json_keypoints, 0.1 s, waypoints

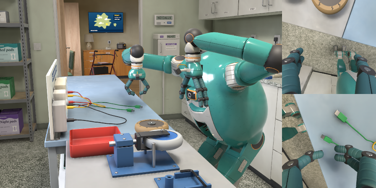R 376 -211 930, -2 -8 -100, 94 -33 0, 24, tips 0 -21 130, 12 20 130, -12 20 130. L 362 278 1003, 0 0 -100, 0 -100 0, 126, tips 0 75 145, 12 -74 147, -12 -74 147. Base. Camera 1019 1224 1260, -41 -89 -20, -91 42 -1
{"right": {"points": [379.3, -202.1, 1049.9, 355.8, -203.8, 930.2, 397.0, -218.5, 930.3], "thumb": [0.0, -21.0, 129.7], "index": [11.5, 20.1, 130.5], "middle": [-11.5, 19.5, 130.3]}, "left": {"points": [361.7, 278.3, 1123.4, 361.7, 205.2, 1003.4, 361.7, 351.3, 1003.4], "thumb": [0.0, 75.1, 145.4], "index": [11.5, -74.0, 146.6], "middle": [-11.5, -74.0, 146.6]}, "base": [0.0, 0.0, 0.000]}

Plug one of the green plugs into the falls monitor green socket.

{"right": {"points": [382.6, -201.1, 1046.9, 361.7, -189.4, 927.3, 387.3, -224.9, 927.4], "thumb": [0.0, -21.1, 129.6], "index": [11.5, 20.2, 130.4], "middle": [-11.5, 19.6, 130.2]}, "left": {"points": [362.0, 278.1, 1123.7, 362.0, 205.1, 1003.7, 362.0, 351.2, 1003.7]}, "base": [0.2, -0.3, 0.000]}
